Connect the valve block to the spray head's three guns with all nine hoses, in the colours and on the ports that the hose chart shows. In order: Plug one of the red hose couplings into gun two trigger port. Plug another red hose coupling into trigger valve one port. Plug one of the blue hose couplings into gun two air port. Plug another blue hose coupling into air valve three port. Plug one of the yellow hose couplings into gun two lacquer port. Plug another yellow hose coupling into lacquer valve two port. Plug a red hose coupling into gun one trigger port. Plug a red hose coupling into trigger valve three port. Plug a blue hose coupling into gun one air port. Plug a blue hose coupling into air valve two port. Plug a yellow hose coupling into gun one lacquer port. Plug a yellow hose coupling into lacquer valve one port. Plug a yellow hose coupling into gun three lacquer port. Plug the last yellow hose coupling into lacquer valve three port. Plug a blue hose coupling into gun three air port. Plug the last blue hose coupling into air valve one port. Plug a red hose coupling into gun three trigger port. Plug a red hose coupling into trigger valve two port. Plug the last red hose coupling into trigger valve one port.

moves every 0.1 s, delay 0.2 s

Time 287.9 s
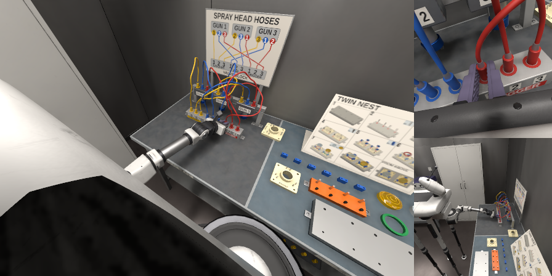C548 R528634399562539568574500433014e434604289

hold
R499499500
R499501500501500499510
R500502500501500500509
hold
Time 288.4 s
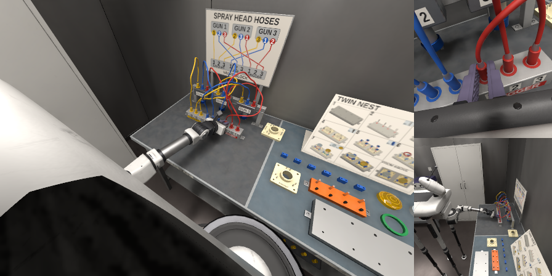C548 R528634399562538568574500433014e434604289

hold
hold
R500501500
hold
Re503514496
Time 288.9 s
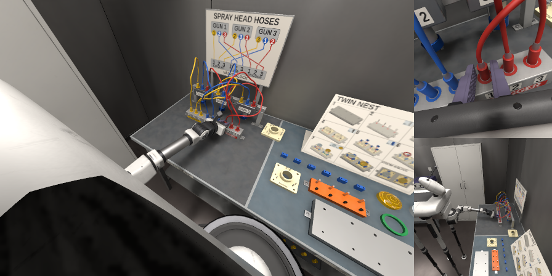C548 R528635399562538569574501433023e435604289

Re507528493
Re510535491
Re514537491
R501500500e517538491
Re520537492
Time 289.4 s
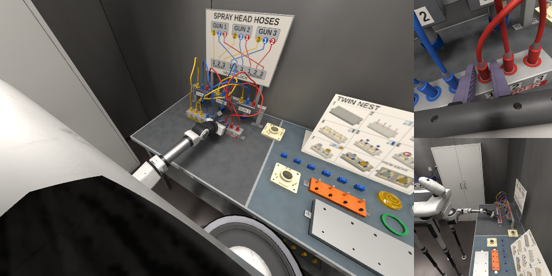C548 R528635399562538569574501433023e437614286

Re522536493
R501500500e524534493
Re526533494
Re528531495
R500500500500500499500e529528496
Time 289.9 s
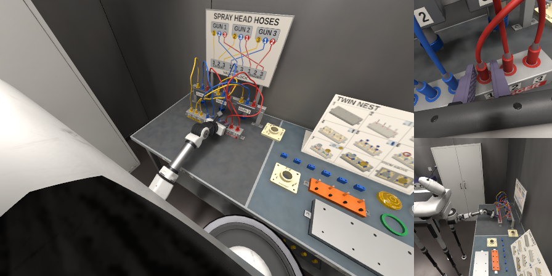C548 R528635399562538569574501433023e448633282

R501500500e530525497
R500500500500500500508e530523498
R497499495e521517495
R490497488e508511489
R481493480e500508482
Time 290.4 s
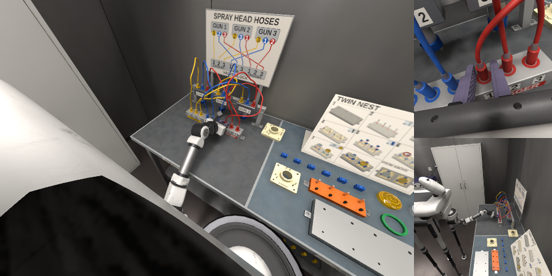C548 R528635399562538569574500433023e463648280

R476490473
R473489469
R471488467
R470487466
R470486466
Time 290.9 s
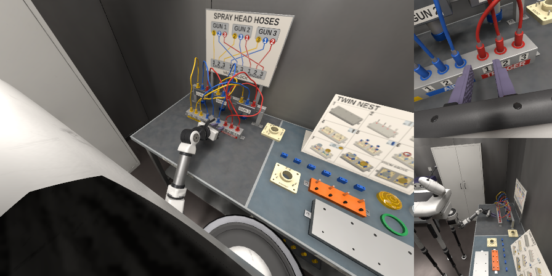C548 R517630386561538569575501433031e465653270

R471487468
R474488471
R479490477
R485493483
R491496490
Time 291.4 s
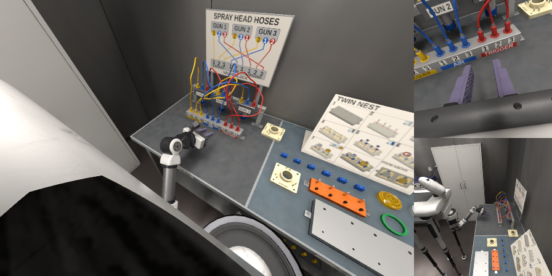C548 R501623369561538569575501434031e465656257

hold
hold
hold
hold
R497491506497502502497
R494482513493504505500e461469527
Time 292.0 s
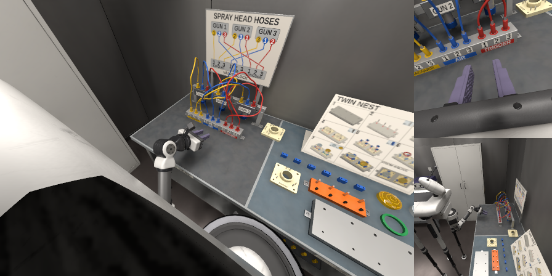C548 R498622366562538569574501433031e465657255

R492471519490506508500
R492463522489507509500
R494456521488508509500
R496453518488509507500
R500451514488510505500
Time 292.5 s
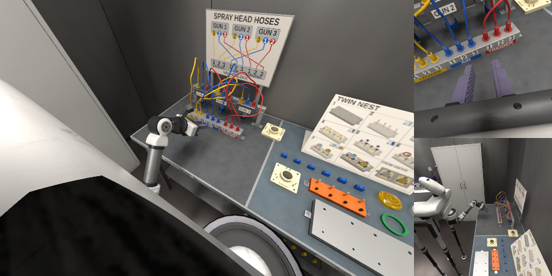C548 R495611373562553557568498427028e445637271

R504450510488510504500
R509450510489509505500
R513452514490508505500
R518459521491505507500
R521466529492502510500
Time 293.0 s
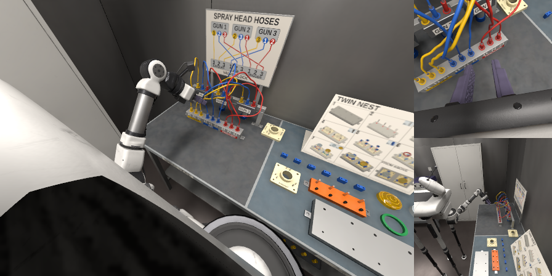C548 R496585380564570532555487418028e438601295

R525475536493499513500
R526482540495496514500
R526487543497495515500
R526491544498494516500
R525494541499494515500
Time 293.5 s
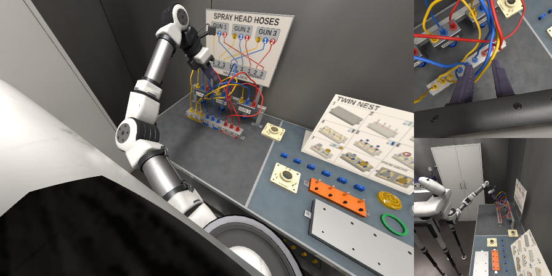C548 R508568396550585518555485418028e454570316

R522497539499494514500
R518505533499495511500
R516515525500497508500
R511522518501498505500
R506523512501499503500
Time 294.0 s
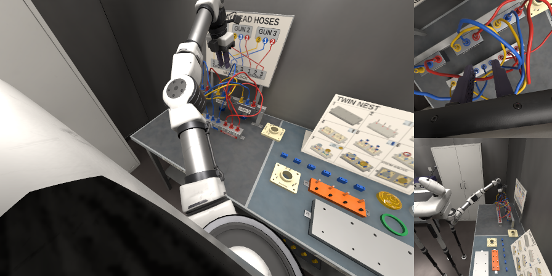C548 R521564417526595517565496424028e489550328

R502517506
hold
hold
hold
R501509502
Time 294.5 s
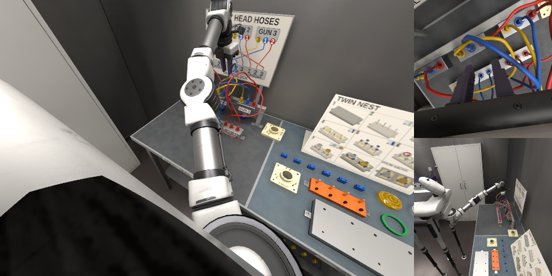C548 R525573422521596518566499425028e495552330

R503517504
R504520504
R505519504
R504519504500499500500
R504520504
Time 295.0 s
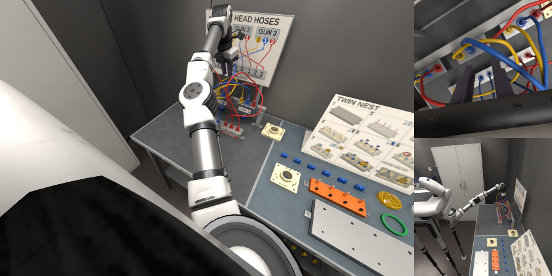C548 R526579423521596518566500425028e494556331

R504520504
R503520504
R503519504
R504520504500500501500
R504520504
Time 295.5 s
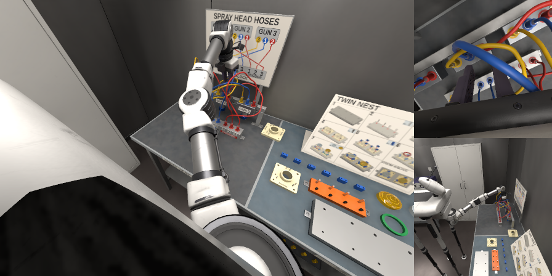C548 R528589425521596518567500425028e493561332

R504519505
R503519504
R503517503
R502509502
R501503501
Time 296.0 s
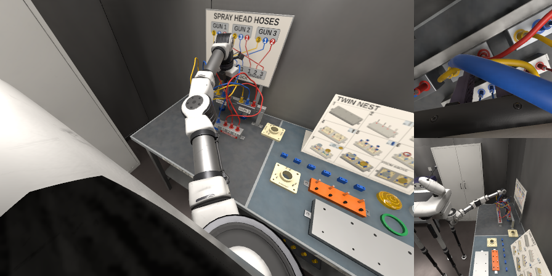C548 R530600427520596518567500425028e494567333

hold
hold
R501505501500500500497
R503510502
R504513502
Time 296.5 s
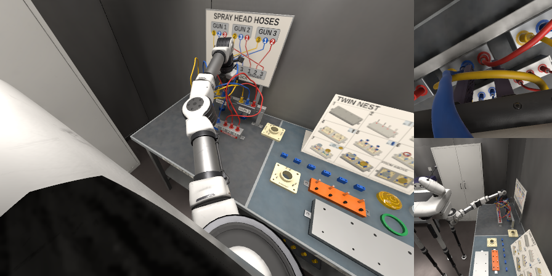C548 R530602428520596518567500425028e494567333

R503512502
R503512502
R502511502
R501507501
hold
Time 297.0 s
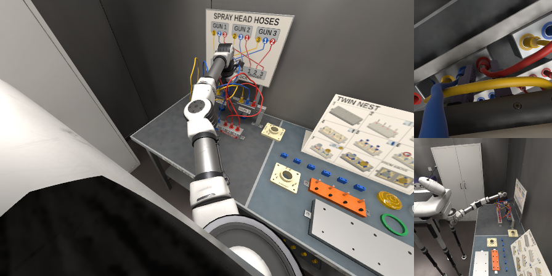C548 R532608429520596518567500425025e495570333

hold
R500500500501499500476
hold
R500500500500500500500
hold
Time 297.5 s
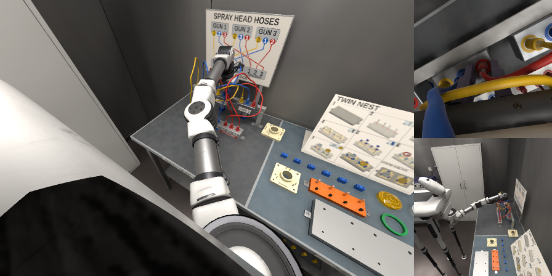C548 R533610429520596519567500426025e495571333

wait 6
R501499500
hold
hold
R501501500
R501503500
R501504500500500499500
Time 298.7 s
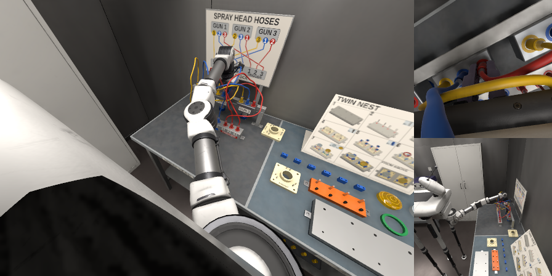C548 R532610429520596519567501426014e495571333

R501506500
R501508500
R501509500
R501509500
hold
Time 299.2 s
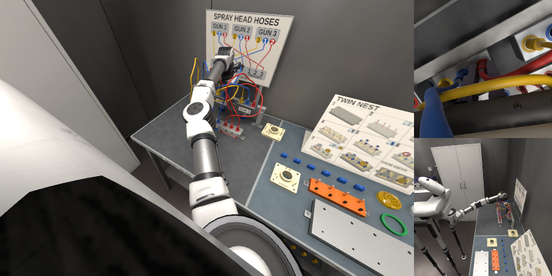C548 R533610429520596520567501426014e494572334

hold
R501511500
R501514500
R501517500
R501519500
R501520500
